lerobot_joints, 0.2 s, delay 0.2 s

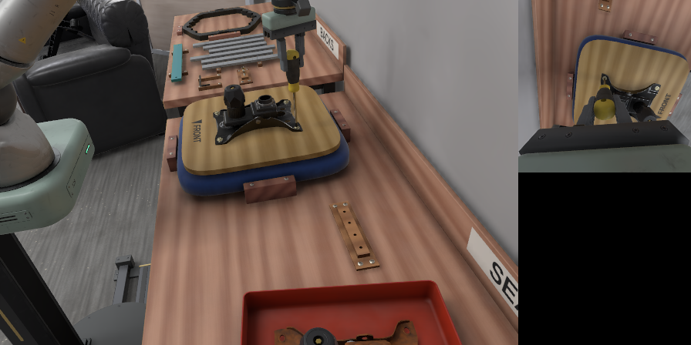R joints -2 45 22 72 -17 66 -81, 650 161 255, 0 0 -100, -96 -27 0, 31. Torso joints 558. Base. Camera 492 -770 624, 4 81 -58, 99 -13 -11
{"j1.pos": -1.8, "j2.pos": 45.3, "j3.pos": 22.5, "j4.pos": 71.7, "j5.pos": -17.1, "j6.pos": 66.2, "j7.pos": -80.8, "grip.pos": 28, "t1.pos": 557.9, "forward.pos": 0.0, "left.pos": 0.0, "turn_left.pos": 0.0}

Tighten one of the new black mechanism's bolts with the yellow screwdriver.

{"j1.pos": -8.7, "j2.pos": 44.4, "j3.pos": 10.2, "j4.pos": 71.2, "j5.pos": -7.7, "j6.pos": 64.9, "j7.pos": -31.0, "grip.pos": 20, "t1.pos": 557.8, "forward.pos": 0.0, "left.pos": -0.2, "turn_left.pos": 0.0}
